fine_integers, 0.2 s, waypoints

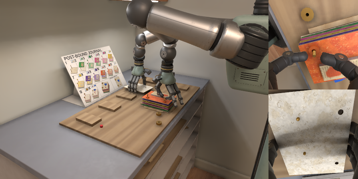R 661 -150 891, -1 0 -100, 12 99 0, 118, tips 0 -70 145, 23 64 147, 0 66 147, -23 65 147. L 401 40 944, 0 1 -100, 94 -35 0, 19, tips 0 20 129, 23 -92 138, 0 -16 131, -23 -91 138. Base. Camera 49 948 1373, 47 -80 -37, -86 -51 1
66089,-14952,89133,-1866,-31284,-47,11774,0,-6971,14495,2303,6441,14655,0,6573,14680,-2303,6504,14654,40076,4050,94355,-25800,-17813,-28,1881,0,2048,12878,2303,-9151,13751,0,-1603,13085,-2303,-9082,13812,0,0,0

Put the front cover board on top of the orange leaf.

66070,-14936,89138,-1863,-31288,-50,10058,0,-6165,14757,2303,6316,14759,0,6294,14778,-2303,6379,14758,40006,4989,96291,-25796,-17805,-27,2291,0,2148,12878,2303,-9751,13351,0,-1816,13079,-2303,-9682,13412,-8,1,0
